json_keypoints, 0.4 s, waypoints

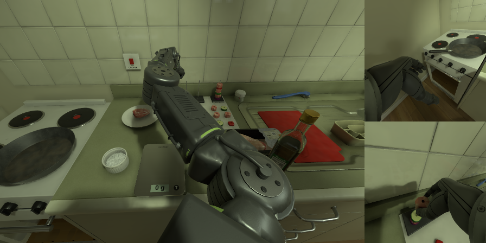R 556 -714 156, 40 -9 -91, -24 -97 0, 16, tips 13 18 104, 13 57 105, 6 38 53, -9 36 47, -18 35 43. L 459 295 211, 9 -46 -88, -98 -18 0, 72, tips 13 3 104, 18 -82 105, 4 -82 105, -11 -82 102, -23 -83 89. Base. Head -58 40. Camera 99 -72 497, 41 -65 -64, -85 -53 0
{"right": {"points": [508.2, -702.1, 265.6, 560.1, -695.9, 156.1, 551.5, -731.1, 156.0], "thumb": [12.9, 18.3, 104.4], "index": [12.7, 56.7, 104.9], "middle": [5.7, 37.6, 53.2], "ring": [-8.5, 35.7, 46.8], "little": [-18.1, 34.8, 42.9]}, "left": {"points": [448.4, 350.1, 316.7, 413.5, 286.2, 210.8, 504.4, 302.8, 211.1], "thumb": [12.7, 3.0, 104.2], "index": [18.0, -82.0, 104.9], "middle": [3.6, -82.0, 105.2], "ring": [-10.9, -82.1, 102.0], "little": [-23.2, -82.5, 88.7]}, "base": [0.0, 0.0, 0.000], "head": [-1.011, 0.696]}

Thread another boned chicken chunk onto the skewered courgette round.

{"right": {"points": [507.9, -701.3, 207.4, 558.0, -702.2, 97.9, 552.9, -722.9, 97.8], "thumb": [13.7, 29.9, 102.2], "index": [14.4, 45.1, 101.9], "middle": [5.7, 37.7, 53.2], "ring": [-8.6, 35.9, 46.5], "little": [-17.8, 34.8, 42.9]}, "left": {"points": [448.5, 349.8, 316.7, 413.7, 285.8, 210.8, 504.5, 302.5, 211.1], "index": [18.1, -81.8, 104.9], "middle": [3.6, -82.6, 105.2], "little": [-23.1, -82.7, 88.6]}, "head": [-1.009, 0.697]}
